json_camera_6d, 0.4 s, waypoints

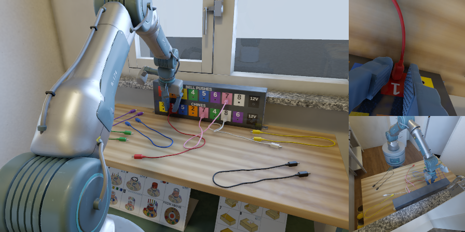R -26 -37 1083, 1 72 70, -93 -25 27, 21. Base. Camera 460, -3 -91 -40
{"arm": {"position": [-0.026, -0.037, 1.083], "rotation": [-0.368, 0.651, -0.664, -0.930, -0.246, 0.274], "gripper": 0.021}, "base": [0.000, 0.000, 0.000]}

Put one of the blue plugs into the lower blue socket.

{"arm": {"position": [-0.076, -0.041, 1.070], "rotation": [-0.016, 0.673, -0.739, -0.989, -0.118, -0.087], "gripper": 0.034}, "base": [0.000, 0.001, 0.000]}
